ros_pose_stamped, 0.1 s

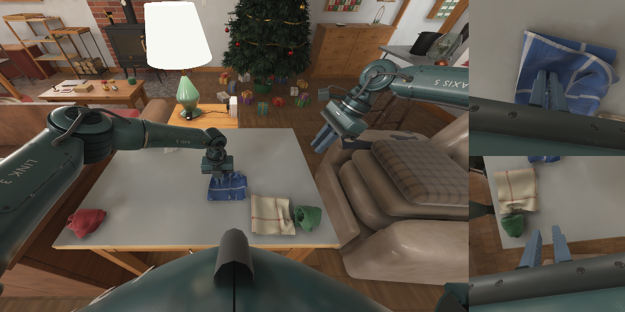R 490 -248 981, -3 34 -94, 100 9 0, 18. L 515 56 775, 0 -3 -100, 1 -100 3, 5. Base. Head 0 45. Camera 110 0 1319, 71 0 -71, 0 -100 0
right_pose: {position: {x: 0.4905, y: -0.2476, z: 0.9806}, orientation: {x: -0.665, y: -0.727, z: -0.115, w: 0.126}}
right_gripper: {position: 0.0178}
left_pose: {position: {x: 0.5147, y: 0.0559, z: 0.7747}, orientation: {x: 1.000, y: 0.004, z: -0.001, w: 0.013}}
left_gripper: {position: 0.0055}
base: {forward: 0.0000, left: 0.0000, turn_left: 0.000}
head: {pan: -0.001, tilt: 0.786}

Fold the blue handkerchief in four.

right_pose: {position: {x: 0.4905, y: -0.2474, z: 0.9807}, orientation: {x: -0.665, y: -0.727, z: -0.115, w: 0.126}}
left_pose: {position: {x: 0.5147, y: 0.0490, z: 0.7737}, orientation: {x: 1.000, y: 0.004, z: -0.001, w: 0.017}}
left_gripper: {position: 0.0455}
base: {forward: 0.0000, left: 0.0001, turn_left: 0.000}
